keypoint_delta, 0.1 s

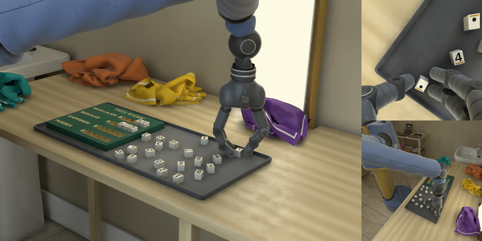R 159 597 1376, 1 100 0, -100 1 8, 23, tips 0 -23 176, 15 22 178, -15 21 178. Base. Camera 629, 1 36 93, 100 -2 0

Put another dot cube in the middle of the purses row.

R500500500491500501509499500t500504500i500495500m500495500
